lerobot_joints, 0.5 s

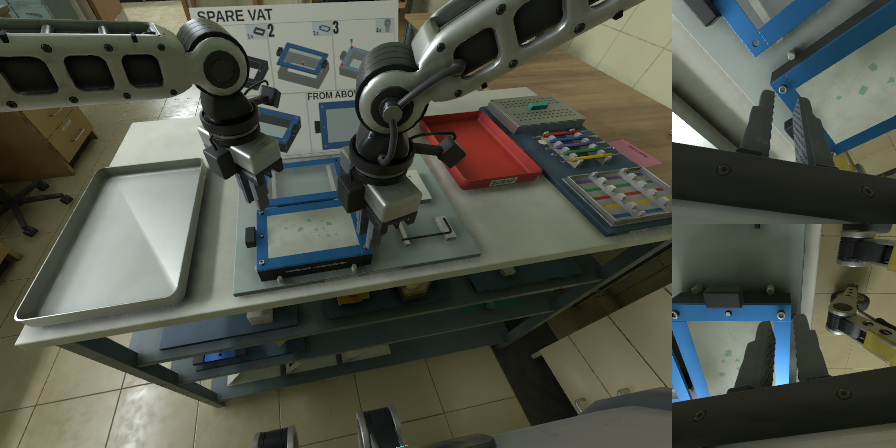R joints 128 24 -132 120 -67 54 151, 353 -102 89, 0 0 -100, -97 -25 0, 18. L joints 100 23 -103 92 98 -81 -160, 455 62 89, 0 0 -100, -74 -67 0, 18. Torso joints 394. Base. Head -10 50. Camera 116 -13 412, 63 -11 -77, -17 -99 0
{"right_j1.pos": 128.3, "right_j2.pos": 23.9, "right_j3.pos": -132.4, "right_j4.pos": 120.2, "right_j5.pos": -66.7, "right_j6.pos": 54.2, "right_j7.pos": 151.0, "right_grip.pos": 16, "left_j1.pos": 99.7, "left_j2.pos": 22.5, "left_j3.pos": -102.6, "left_j4.pos": 92.2, "left_j5.pos": 98.5, "left_j6.pos": -80.8, "left_j7.pos": -159.7, "left_grip.pos": 17, "t1.pos": 393.5, "forward.pos": 0.0, "left.pos": 0.0, "turn_left.pos": 0.0, "pan.pos": -9.6, "tilt.pos": 50.3}

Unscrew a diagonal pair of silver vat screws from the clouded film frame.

{"right_j1.pos": 126.7, "right_j2.pos": 21.2, "right_j3.pos": -135.7, "right_j4.pos": 119.4, "right_j5.pos": -68.4, "right_j6.pos": 50.1, "right_j7.pos": 163.7, "right_grip.pos": 16, "left_j1.pos": 97.0, "left_j2.pos": 22.2, "left_j3.pos": -103.4, "left_j4.pos": 91.6, "left_j5.pos": 96.0, "left_j6.pos": -79.0, "left_j7.pos": -165.8, "left_grip.pos": 17, "t1.pos": 393.6, "forward.pos": 0.0, "left.pos": 0.1, "turn_left.pos": 0.0, "pan.pos": -9.6, "tilt.pos": 50.3}
